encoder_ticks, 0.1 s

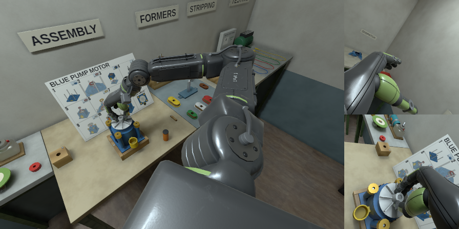R joints 115 90 -122 118 81 -47 11, 422 -359 992, 0 3 -100, 94 34 1, 13, tips 15 29 124, 24 55 126, 6 57 125, -11 43 56, -22 41 51. L joints 14 109 26 137 43 -72 151, 434 335 1411, 95 -26 -16, -30 -91 -29, 96, tips 15 12 123, 21 -106 124, 4 -106 125, -13 -107 122, -28 -104 102. Torso joints 459. Base. Head -65 45. Camera 57 -74 1430, 30 -64 -71, -91 -43 0
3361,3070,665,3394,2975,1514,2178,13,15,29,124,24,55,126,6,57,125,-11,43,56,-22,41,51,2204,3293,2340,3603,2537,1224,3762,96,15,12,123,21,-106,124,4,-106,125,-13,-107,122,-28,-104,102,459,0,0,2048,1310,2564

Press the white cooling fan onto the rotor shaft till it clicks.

3365,3071,669,3394,2979,1507,2176,14,15,27,124,23,57,126,6,60,125,-11,44,55,-21,41,51,2204,3292,2339,3603,2536,1224,3762,96,15,12,123,21,-106,124,4,-106,125,-13,-107,122,-28,-104,102,459,0,0,2048,1311,2564
